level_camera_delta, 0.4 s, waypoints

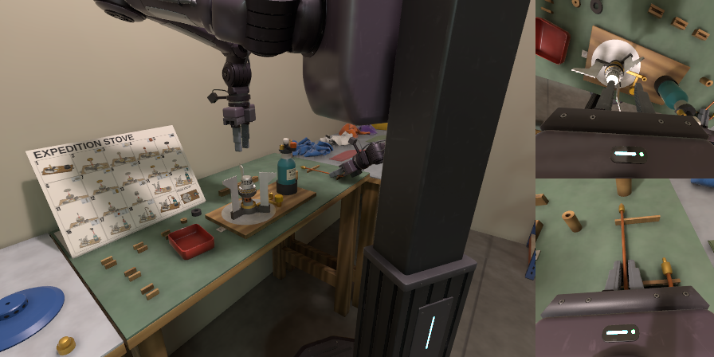R 266 416 1093, -61 57 55, 66 0 75, 11. L -87 211 827, 0 100 0, 44 0 90, 33. Base. Camera 434, -1 36 93, 100 4 0

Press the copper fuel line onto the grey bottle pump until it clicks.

R500492500500500500489 L500500500 B500500500
